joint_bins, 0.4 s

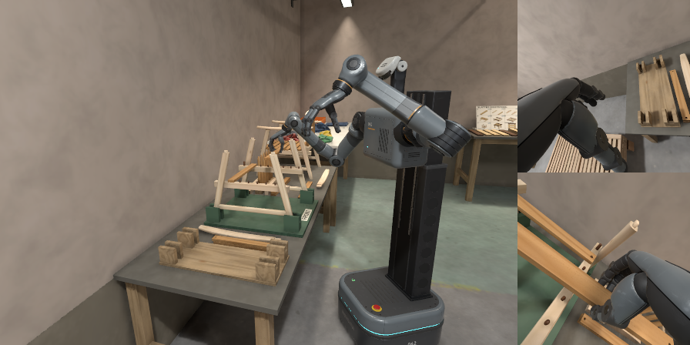R joints 8 34 28 117 22 -101 18, 474 -528 313, 0 0 -100, 86 -51 0, 31, tips 17 23 123, 26 71 125, 6 70 125, -15 70 121. L joints 52 82 -11 119 81 -97 45, 530 294 549, 0 0 -100, -100 0 0, 96, tips 17 13 122, 29 -106 123, 6 -107 125, -18 -107 121. Torso joints 594. Base. Camera 940 1264 703, -18 -94 -27, -98 20 -4

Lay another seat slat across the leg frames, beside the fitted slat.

160 124 82 108 105 130 158 44 128 128 128 128 128 128 128 128 128 128 128 128 128 128 128 128 128 128 128 255 128 128 128 128 128 128 128 128 128 128 128 128 128 128 128 128
